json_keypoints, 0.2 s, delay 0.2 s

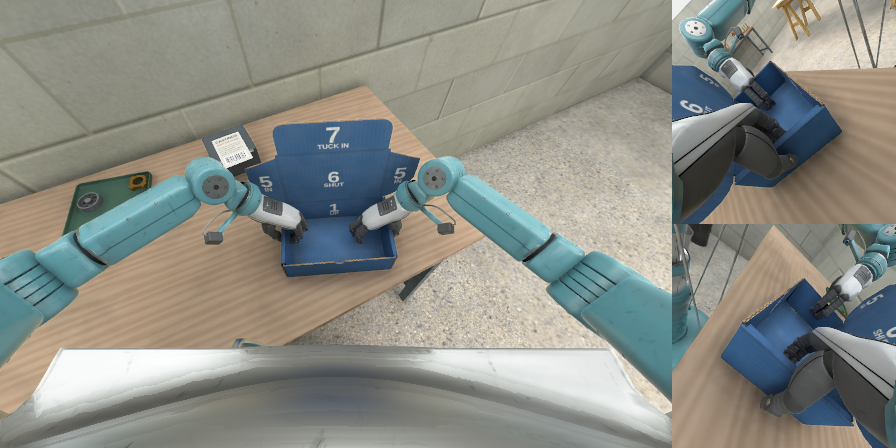R 416 -97 18, 1 -3 -100, -9 100 -4, 61, tips 15 9 124, 21 84 125, 4 85 125. L 398 114 45, -1 3 -100, -9 100 3, 8, tips 15 -35 123, 22 -58 123, 4 -58 123. Base. Head 0 60. Camera 117 0 595, 50 0 -87, 0 -100 0
{"right": {"points": [414.3, -92.6, 138.3, 419.2, -136.9, 19.9, 412.1, -56.7, 17.0], "thumb": [15.3, 9.0, 124.5], "index": [20.8, 84.0, 125.0], "middle": [4.4, 85.1, 125.0]}, "left": {"points": [398.2, 109.6, 165.1, 396.4, 127.5, 45.7, 398.8, 99.9, 44.7], "thumb": [15.1, -35.2, 123.2], "index": [21.5, -57.6, 123.1], "middle": [4.3, -58.3, 122.8]}, "base": [0.0, 0.0, 0.000], "head": [0.001, 1.048]}

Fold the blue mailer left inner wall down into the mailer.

{"right": {"points": [412.8, -93.4, 127.1, 416.7, -141.5, 10.2, 409.5, -62.3, 4.6], "thumb": [15.2, 10.5, 124.9], "index": [21.3, 83.2, 125.6], "middle": [3.8, 82.4, 125.8]}, "left": {"points": [399.8, 97.8, 160.3, 397.4, 123.5, 42.7, 399.1, 103.4, 40.0], "thumb": [17.3, -61.8, 111.3], "index": [19.9, -42.7, 116.5], "middle": [4.6, -51.7, 120.0]}, "base": [-0.1, 0.1, 0.000], "head": [-0.002, 1.048]}
